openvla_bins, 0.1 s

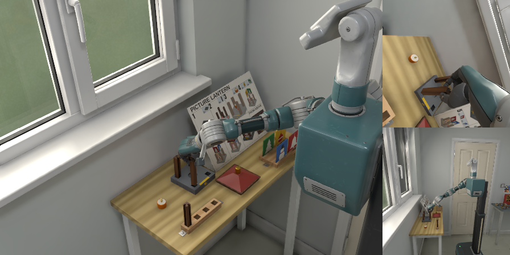R 4 128 1638, 17 59 79, -94 -16 32, 6, tips 15 33 124, 15 62 125, 7 45 62, -10 42 56, -22 42 51. Base. Camera 1192, -5 -82 -57

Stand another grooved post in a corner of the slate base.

128 128 132 128 142 137 0 128 128 128 128 128 128 128 128 128 128 128 128 128 128 128 128 128 128
